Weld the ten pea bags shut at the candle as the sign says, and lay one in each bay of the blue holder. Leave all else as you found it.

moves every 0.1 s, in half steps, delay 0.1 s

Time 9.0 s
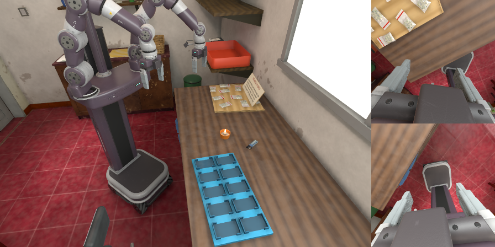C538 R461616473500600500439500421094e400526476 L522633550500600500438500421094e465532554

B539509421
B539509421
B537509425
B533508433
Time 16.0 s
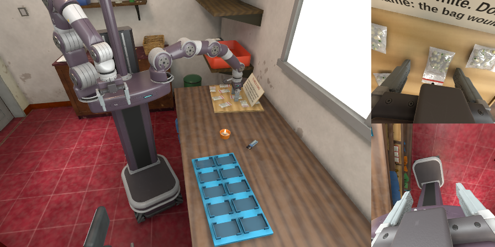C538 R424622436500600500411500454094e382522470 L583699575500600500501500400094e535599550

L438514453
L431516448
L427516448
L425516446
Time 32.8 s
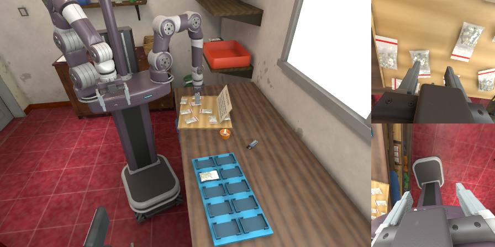C538 R424622436500600500411500454094e382521469 L515688551500600499493499400054e506562544

L494506601502504500500
L496512583502504500500
L497518561
L498520538
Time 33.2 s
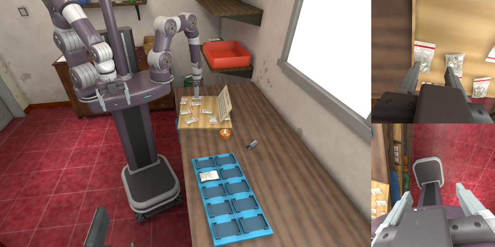C538 R424622436500600500411500454094e382521469 L515689572500600499490499401054e501565556

L498512518502502500500
hold
hold
hold
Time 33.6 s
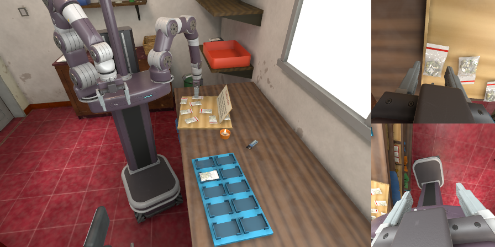C538 R424622436500600500411500454094e382521469 L514692577500600499489499401054e501568560

L500500500
hold
L498502498
L495510495
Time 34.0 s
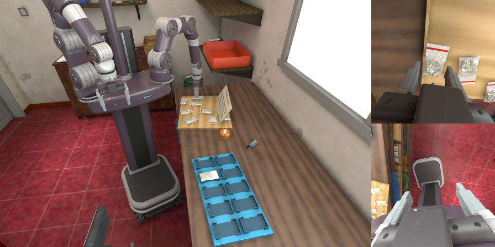C538 R424622436500600500411500454094e382521469 L514692577500600499489500401054e501568560

L493518495502498500500
L495526495
L498522496
hold
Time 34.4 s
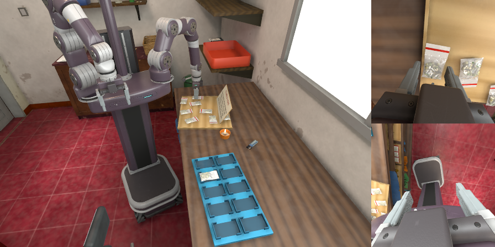C538 R424622436500600500411500454094e382521469 L514696576500600500490500401054e502571561

hold
L498498498500500500481
hold
hold
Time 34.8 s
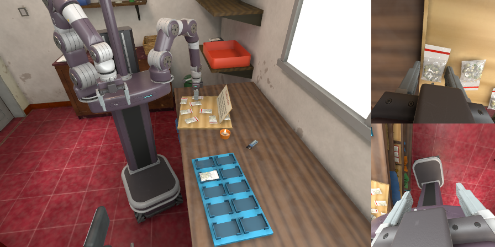C538 R424622436500600500411500454094e382521469 L514698576500600500490500401044e502573561

hold
L500496498500500500492
L500482498
L500466496
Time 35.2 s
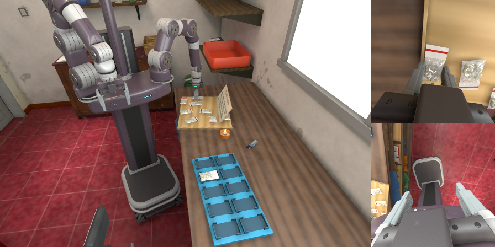C538 R424622436500600500411500454094e382521469 L514697576500600500490500401039e502573561

L499456478
L501456456
L506468427
L509484404
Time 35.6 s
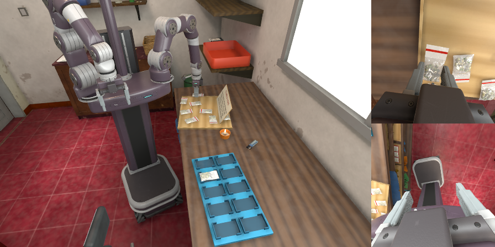C538 R424622436500600500411500454094e382521469 L514690572500600500490500401038e501565556

L512494392500498500500
L515498389
Re500500498 L519500387e525498421
L521500387498498500500e525502417
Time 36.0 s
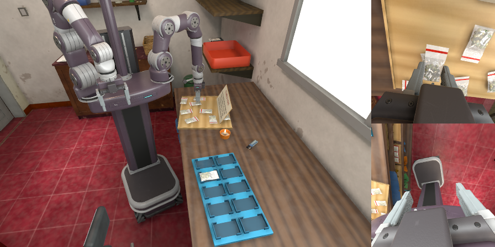C538 R424622436500600499411500454094e382521469 L517687552500600501491501400038e506561543

Re498500500 L525500388e522502415
L527502388e522504415
Re500500500 L533500389e516504414
L536500391e514504416
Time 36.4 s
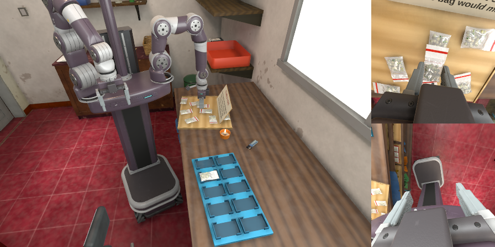C538 R424622436500600499411500454094e382521470 L522688529500600501492501400038e510561525

Re500498500 L540498391498498500500e513506420
L540500393
L544498396
L547500400498498498500
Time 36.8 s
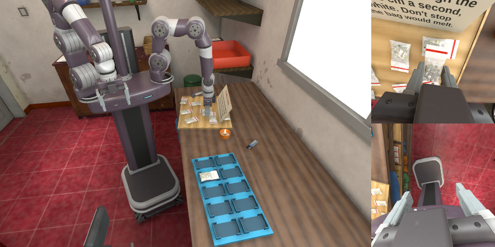C538 R424622436500600500411500454094e382521470 L530688507499600501493501400038e512563508

L546498408
L539498421
L531498442
L522500461
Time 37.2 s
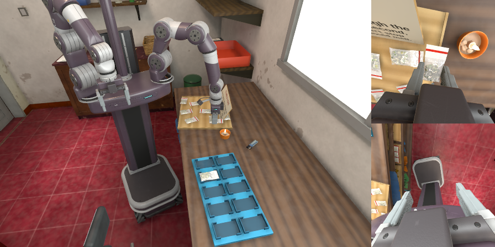C538 R424622436500600500411500454094e382521470 L539688489500600501493501400038e515565496

L512498479
L503498492
hold
hold
